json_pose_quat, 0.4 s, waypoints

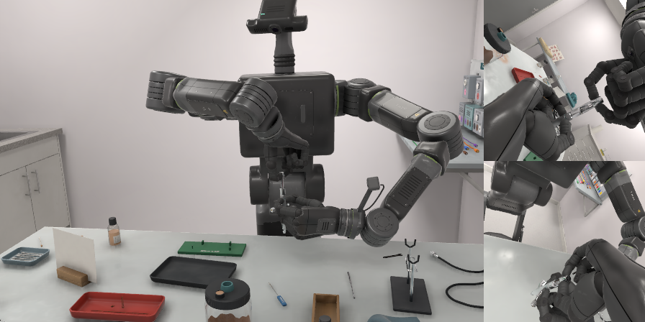R 444 -29 223, -7 5 -100, -81 58 8, 0, tips 18 35 106, 19 56 107, 7 44 68, -9 40 61, -21 40 55. L 437 -40 176, -65 -73 21, -75 67 2, 0, tips 18 -36 106, 19 -55 108, 7 -45 62, -11 -43 55, -23 -42 51. Base. Camera 1377 -72 502, -97 -5 -24, -4 100 -4
{"right": {"position": [0.444, -0.029, 0.223], "rotation": [0.018, 0.457, -0.889, -0.039], "gripper": 0.000, "thumb": [0.018, 0.035, 0.106], "index": [0.019, 0.056, 0.107], "middle": [0.007, 0.044, 0.068], "ring": [-0.009, 0.040, 0.061], "little": [-0.021, 0.040, 0.055]}, "left": {"position": [0.437, -0.040, 0.176], "rotation": [0.714, 0.264, -0.569, 0.312], "gripper": 0.000, "thumb": [0.018, -0.036, 0.106], "index": [0.019, -0.055, 0.108], "middle": [0.007, -0.045, 0.062], "ring": [-0.011, -0.043, 0.055], "little": [-0.023, -0.042, 0.051]}, "base": [0.000, 0.000, 0.000]}

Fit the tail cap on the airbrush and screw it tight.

{"right": {"position": [0.446, -0.030, 0.223], "rotation": [0.015, 0.185, -0.982, -0.040], "thumb": [0.019, 0.044, 0.101], "index": [0.020, 0.048, 0.104], "middle": [0.007, 0.044, 0.063], "ring": [-0.010, 0.041, 0.058], "little": [-0.021, 0.040, 0.053]}, "left": {"position": [0.437, -0.040, 0.177], "thumb": [0.020, -0.055, 0.095], "index": [0.024, -0.034, 0.090], "little": [-0.022, -0.042, 0.050]}}
